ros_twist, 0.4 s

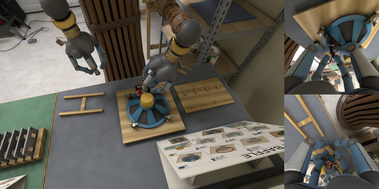R 329 -214 148, 11 13 -99, -7 99 13, 36, tips 0 -28 179, 28 0 179, 0 28 179, -27 0 179. L 505 -10 103, -9 -44 -89, 93 28 -23, 28, tips 0 24 179, 24 0 179, 0 -24 179, -24 0 179. Base. Camera 860 -173 621, -53 18 -83, 39 92 -4

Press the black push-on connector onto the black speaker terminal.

right_twist: {linear: {x: 0.000, y: 0.000, z: 0.000}, angular: {x: 0.00, y: 0.00, z: 0.00}}
right_gripper: {position: 0.036}
right_thumb: {thumb_x: 0.000, thumb_y: 0.000, thumb_z: 0.000}
right_index: {index_x: 0.000, index_y: 0.000, index_z: 0.000}
right_middle: {middle_x: 0.000, middle_y: 0.000, middle_z: 0.000}
right_ring: {ring_x: 0.000, ring_y: 0.000, ring_z: 0.000}
left_twist: {linear: {x: -0.006, y: 0.023, z: 0.089}, angular: {x: 0.06, y: -0.03, z: 0.00}}
left_gripper: {position: 0.040}
left_thumb: {thumb_x: 0.000, thumb_y: 0.020, thumb_z: 0.000}
left_index: {index_x: 0.019, index_y: 0.001, index_z: 0.000}
left_middle: {middle_x: 0.000, middle_y: -0.023, middle_z: 0.000}
left_ring: {ring_x: -0.023, ring_y: 0.000, ring_z: 0.000}
cmd_vel: {linear: {x: 0.000, y: 0.000}, angular: {z: 0.000}}
